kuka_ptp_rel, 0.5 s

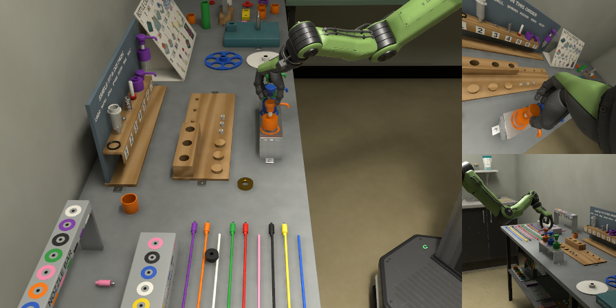R joints 18 36 94 -105 73, 479 -474 187, -2 2 -100, 13 -99 -3, 37, tips 15 20 124, 24 73 126, 6 73 126, -10 40 64. Torso joints 815. Base. Camera 1170 385 857, -42 -66 -62, -83 56 -3

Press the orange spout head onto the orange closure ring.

PTP_REL {A1 -5.08, A2 2.38, A3 10.17, A4 -0.26, A5 -3.22}
GRIP(75.4)
SET_thumb({thumb_x 0.1, thumb_y -21.4, thumb_z 0.0})
SET_index({index_x -0.2, index_y 21.4, index_z -0.2})
SET_middle({middle_x 0.0, middle_y 21.4, middle_z -0.2})
SET_ring({ring_x 0.0, ring_y 0.2, ring_z 1.1})
